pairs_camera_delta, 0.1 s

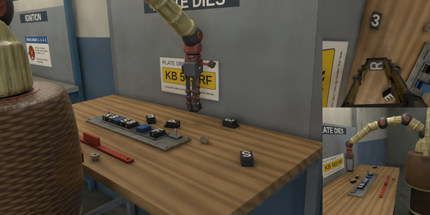R 142 -18 1352, 7 96 28, -46 28 -84, 47. Base. Camera 440, -6 -96 -27

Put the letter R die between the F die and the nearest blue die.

position x=-46 y=+3 z=-38 rotation rx=-0.5 ry=+4.5 rz=+1.6 grip=-8 | base forward=+0 left=+0 turn_left=+0.0
